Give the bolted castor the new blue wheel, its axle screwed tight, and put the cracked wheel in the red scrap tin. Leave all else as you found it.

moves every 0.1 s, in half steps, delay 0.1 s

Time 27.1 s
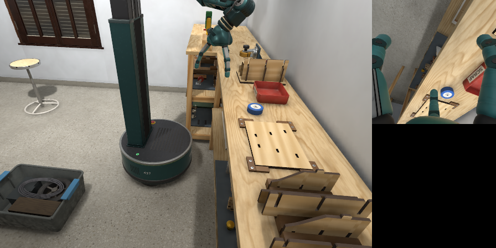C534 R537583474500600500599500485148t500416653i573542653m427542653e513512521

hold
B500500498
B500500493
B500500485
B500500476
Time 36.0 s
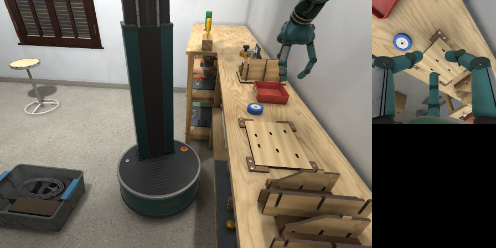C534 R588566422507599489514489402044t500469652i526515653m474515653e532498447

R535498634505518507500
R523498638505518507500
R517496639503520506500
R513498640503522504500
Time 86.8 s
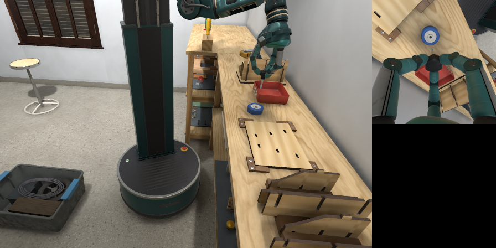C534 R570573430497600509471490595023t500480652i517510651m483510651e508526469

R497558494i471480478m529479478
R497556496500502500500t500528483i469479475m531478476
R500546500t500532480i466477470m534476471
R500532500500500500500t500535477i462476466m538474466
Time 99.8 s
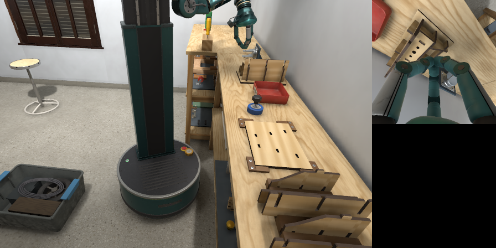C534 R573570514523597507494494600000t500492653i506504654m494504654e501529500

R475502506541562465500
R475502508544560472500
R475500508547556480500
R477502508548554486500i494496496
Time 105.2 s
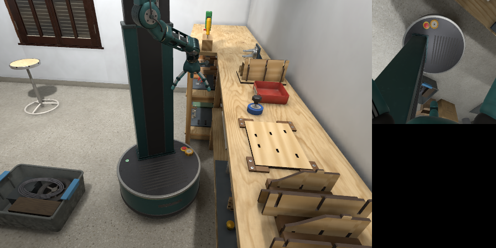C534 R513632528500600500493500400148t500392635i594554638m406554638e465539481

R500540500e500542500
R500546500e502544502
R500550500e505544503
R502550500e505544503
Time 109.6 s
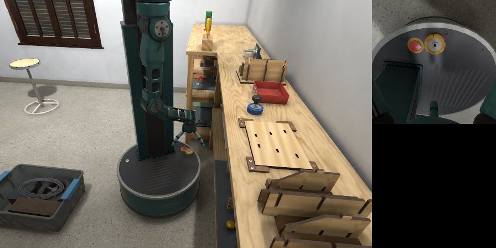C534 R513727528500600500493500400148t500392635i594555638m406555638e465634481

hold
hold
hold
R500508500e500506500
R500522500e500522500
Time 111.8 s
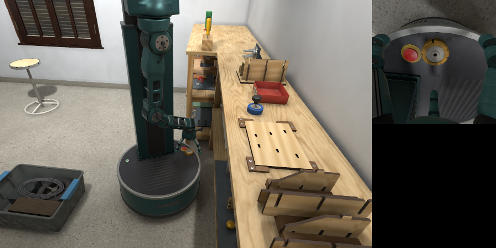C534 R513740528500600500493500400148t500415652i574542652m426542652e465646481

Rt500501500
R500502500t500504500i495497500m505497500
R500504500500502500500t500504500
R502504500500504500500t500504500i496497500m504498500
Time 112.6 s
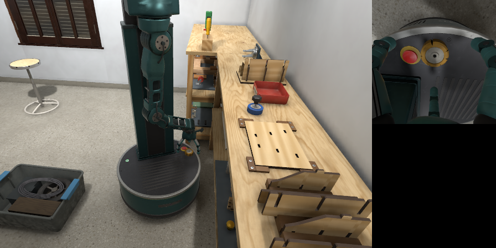C534 R514741528500600500490500401132t500424653i564537653m436537653e466646482

R502504502500504500500t500503500i496498500m504498500
R500504500500504500500t500503500i496498500m504498500
R500504500500504500500t500503500i496498500m504498500
R500504500500504500500t500503500i496498500m504498500
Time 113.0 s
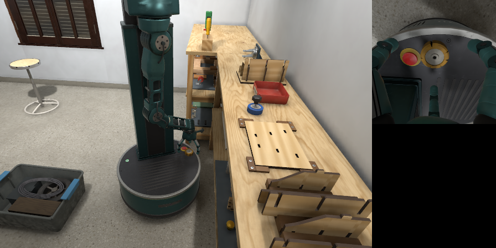C534 R514742528500600500487500401124t500428653i560534652m440535653e466646482

R502504500500504500500t500504500i496497500m504498500
R502504500500504500500t500504500i496497500m504498500
R502504500500504500500t500504500i496497500m504498500
R500506500500504500500t500504500i495497500m504498500
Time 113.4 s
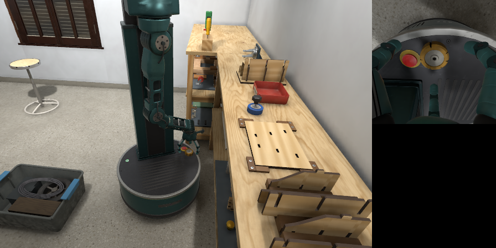C534 R514743528500600500484500401112t500433653i554531652m445532653e467646482

R502506500500504500500t500504500i495497500m504498500
R502504500500504500500t500504500i495497500m504498500
R500504500t500504500i495497500m504498500
R498506500t500504500i495497500m504497500
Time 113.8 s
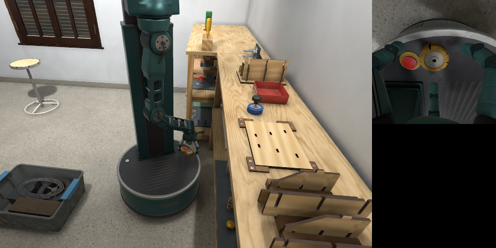C534 R515744528500600500481500402102t500438653i549528652m449529652e467646482

R500506500t500504500i496497500m504497500
R502508500t500504500i496497500m504497500
R502510500t500504500i496497500m504497500
R500510500t500504500i496497500m504497500
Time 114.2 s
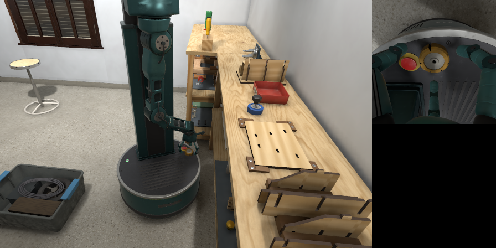C534 R515746528500600500481500402089t500443653i543525652m455526652e468646483

R500508500t500504500i496498500m504497500
R498508500t500504500i496498500m504497500
R500508500t500504500i496498500m504498500
R500508500t500505500i496498500m504498500
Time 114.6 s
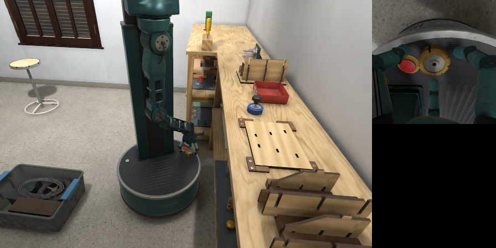C534 R514747528500600500482500402079t500448653i538522652m459523652e470646484

R500506500t500505500i496498500m504498500
R500504500t500505500i496498500m504497500
R500504500t500505500i496498500m504497500
Rt500505500i496498500m504497500
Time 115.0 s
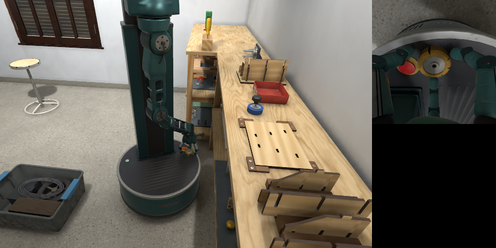C534 R514748528500600500482500402068t500455653i534520652m464521653e470646484

R500500500500502500500t500505500i496498500m504497500
R500500500t500506500i496498500m504497500
Rt500506500i496498500m504497500
Rt500506500i499500500m504497500
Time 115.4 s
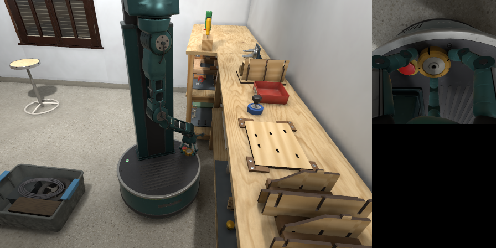C534 R514749528500600500481500402058t500461653i531518653m468518653e470646484

Rt500506500m501500500
Rt500502499i498499499m502499499
Rt500516495i479488492m520488492
R500500500500498500500t500530487i463479479m537479479
Rt500539479i455474466m546474466
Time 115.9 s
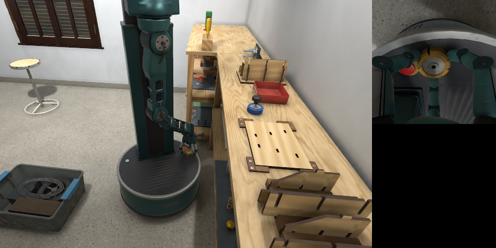C534 R514749528500600500481500402051t500466652i528516652m470517652e470646484

R500490500i456475467m545474467
R500472500i456475468
R500454498t500537480
R500442498
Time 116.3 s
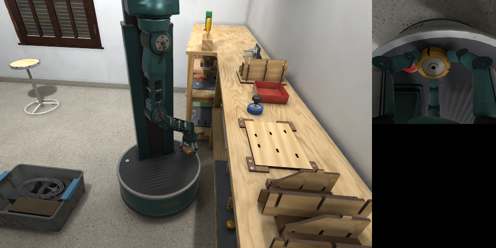C534 R515743528500600500482500402050t500467652i528516651m471517652e467646482

R503428495500498500500
R505414493500494500500
R507406491500494500500
R506404489500494500500
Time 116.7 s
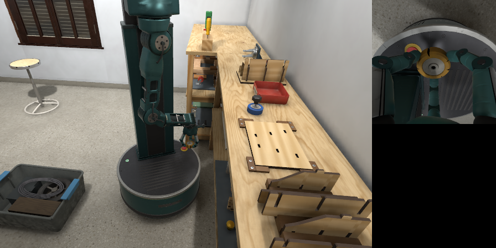C534 R515726527500600500485500401050t500467652i528516651m471517652e459645478

R504414489500494500500
R505432491498494500500
R503458495498496502500
R502482500
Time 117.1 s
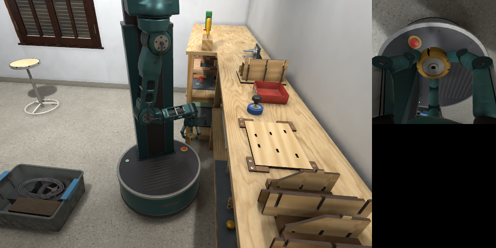C534 R516712525500600500488500401050t500467652i528516651m471517652e456644477

hold
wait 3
Ri456476468
R500496500i456476468
R500490500i456476468e498492500
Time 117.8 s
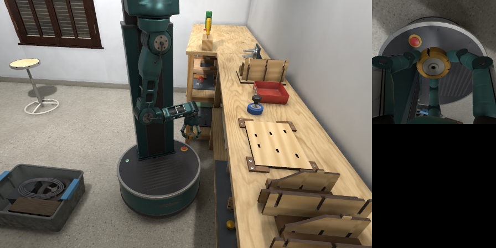C534 R516711525500600500488500401050t500467652i528516651m471517652e456644478

R500482500i456476468e498482500
R500476500i456476468e500474500
R500472500i456476468e500470500
R500464500i456476468m546475467e500464500
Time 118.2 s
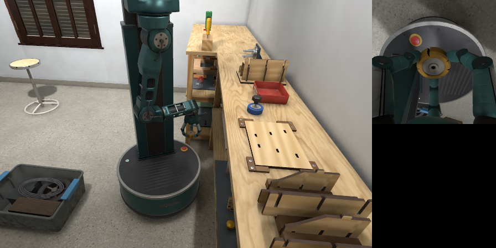C534 R516707525500600500488500401050t500467652i528516651m471517652e456639478

R500458500i456476468m546475467e498458500
R500452500i456476468m546475467e498456500
R500448500i456477468m546475467e498456500
R500446500i456477468m546475467e498456500
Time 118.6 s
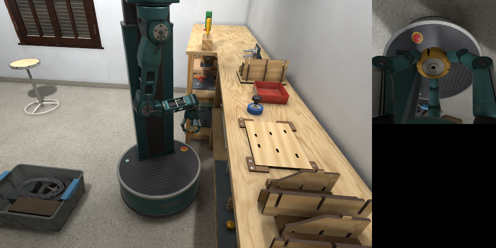C534 R516699525500600500488500401050t500467652i528516651m471517652e456633478

R500454500i456477468m546475467e498456500
R500456500i456477468m546475467e500456500
R500456500i455477468m546475467e500456500
R500456500i455477468m546475467e500456500
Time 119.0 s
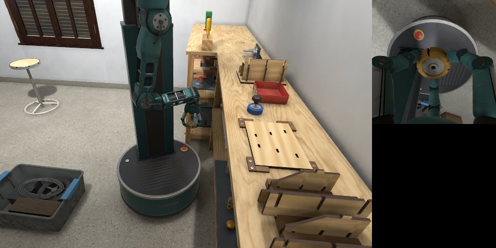C534 R516688525500600500488500401050t500467652i528516651m471517652e456621477

R500456500i455477468m546475467e500456500
R500456500i455477468m546475467e500456500
R500454500i455477469m546475467e500456500
R500456500i455477469m546475467e500456500
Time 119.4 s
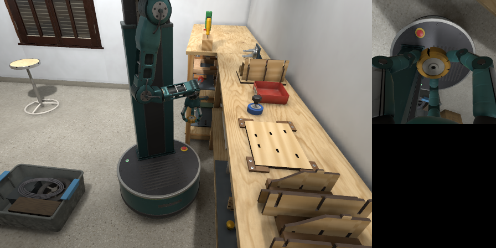C534 R516678525500600500488500401050t500467652i528516651m471517652e456612477

R500456500i455477469m546475467e500456500
R500458500i455477469m546475467e500456500
R500458500i455477469m546475467e500456500
R500456500i455477469m546475467e500456500
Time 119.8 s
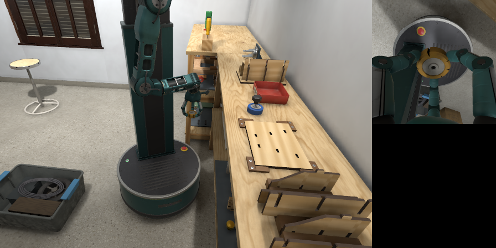C534 R516670525500600500488500401050t500467652i528516651m471517652e456605477

R500456500i455477469m546475467e500456500
R500452500i455477469m546475467e500456500
R500454500i455477469m546475467e500456500
R500458500i455478469m546475467e500456500
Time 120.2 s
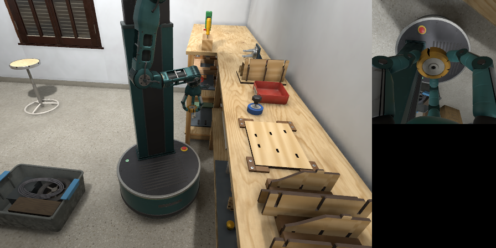C534 R516660525500600500488500401050t500467652i528516651m471517652e456594477

R500456500i455478469m546475467e500456500
R500456500i455478469m546475467e500456500
R500454500i455478469m546475467e500456500
R500456500i455478469m546475467e500456500
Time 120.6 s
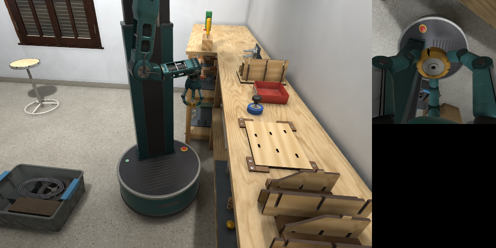C534 R516652525500600500488500401050t500467652i528516651m471517652e456587477

R500456500i455478469m546475467e500456500
R500458500i455478469m546475467e500456500
R500458500i455478469m546475467e500456500
R500456500i455478469m546475467e500456500
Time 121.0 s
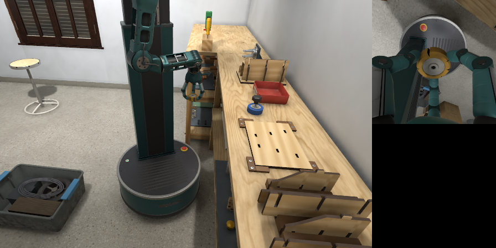C534 R516642525500600500488500401050t500467652i528516651m471517652e456575477

R500456500i455478469m546475467e500456500
R500454500i455478469m546475467e500456500
R500454500i455478469m546475467e500456500
R500456500i455478469m546475467e500456500
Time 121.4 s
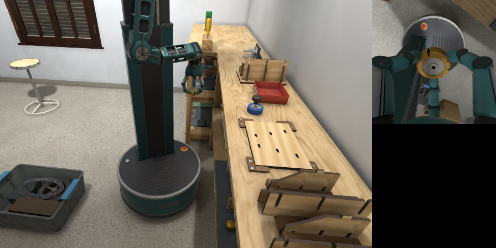C534 R516632525500600500488500401050t500467652i528516651m471517652e456566477

R500456500t500537481i455478469m546475467e500456500
R500454500i455478469m546475467e500456500
R500456500i455478469m546475467e500456500
R500458500i455478469m546475467e500456500
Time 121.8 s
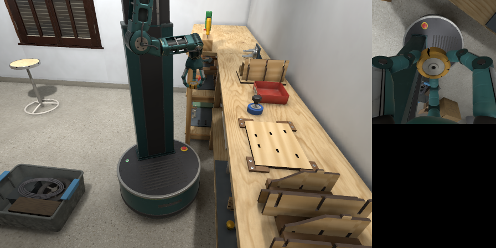C534 R516623525500600500488500401050t500467652i528516651m471517652e456556477

R500458500i455478469m546475467e500456500
R500462500i455478469m546475467e500456500
R500468500i455478469m546475467e500456500
R500474500i455478469m546475467e500466500
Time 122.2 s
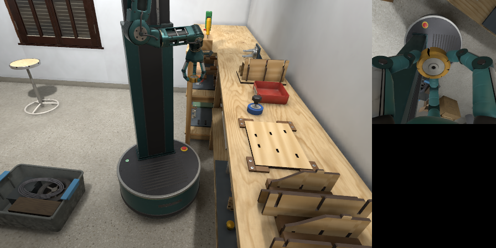C534 R516615525500600500488500401050t500467652i528516651m471517652e456547478

R502480500i455478469m546475466e500478500
R502486500i455479469m546475466e498490500
Ri455479469m546475466
Ri455479469m546475466
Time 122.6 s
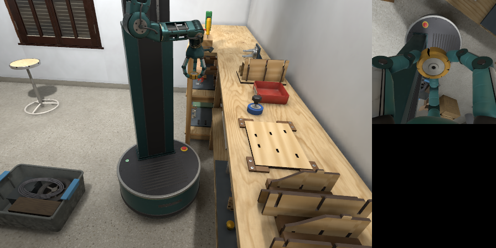C534 R516611525500600500488500401050t500467652i528516651m471517652e456544478

Ri455479469m546475466
Ri454479469m546475466
Ri454479469m547475466
R500498500i454479469m547475466
R500488500i454479469m547475466e498488500
R500472500i454479469m547475466e498472500
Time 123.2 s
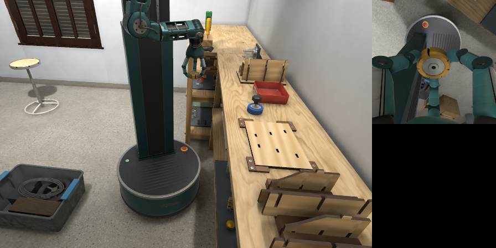C534 R516610525500600500488500401050t500467652i528516651m471517652e456544478

R500458500i454479469m547475466e498458498
R500454500i454479469m547475466e498456498
R500458500i454479469m547475466e500456500
R500470500t500536481i454479469m547475466e500466500
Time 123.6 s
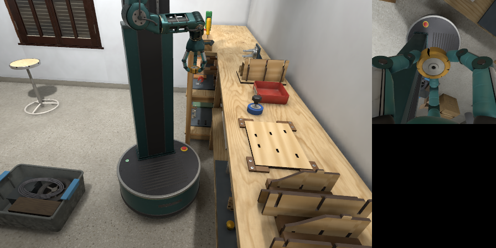C534 R516602525500600500488500401050t500467652i528516651m471517652e456537478

R500486500i454479469m547475466
Ri454479469m547475466
Ri454479469m547475466
Ri454479469m547475466
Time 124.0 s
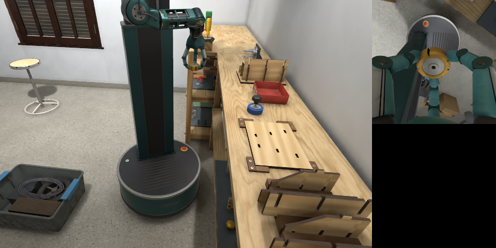C534 R516600525500600500488500401050t500466652i528516651m471517652e456533478

Ri454479468m547475465
R501496496500498500500i454479469m547475465
R508486478500494500500i454479469m547475465
R519474458502488498500i454479469m547475465
R532460436501480496500i454479469m547475465
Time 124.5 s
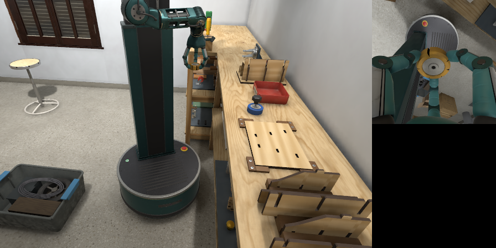C534 R518597521500600500493500400050t500466652i528516651m471517652e455533480

R539452420502472489500i454479469m547475465
R544454413502460475500i454479469m547475465
R543464418502452463500i454479469m547475465
R543476430495446456500i454479469m547475465
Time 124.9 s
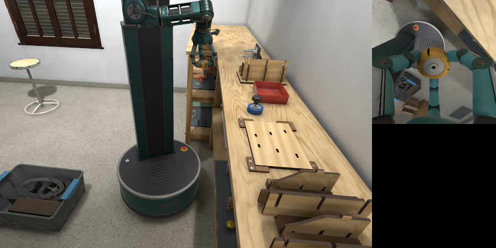C534 R527588504516599505520502402050t500466652i528516651m471517652e455533487

R541488440486442454500i454479469m547475465
R542492446475442458500i454479469m547475465
R542494448468444465500i454479469m547475465
R545494452463444472500i454479469m547475465
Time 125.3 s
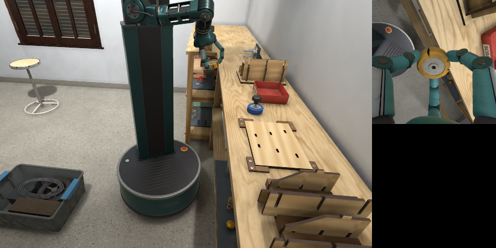C534 R537586492543590504554477419050t500466652i528516651m471517652e457533490

R545496454460444480500i454479469m547475465
R544498458457446487500i454479469m547475465
R542498460458446493500i454480469m547475465
R543498466457446497500i454480469m547475465
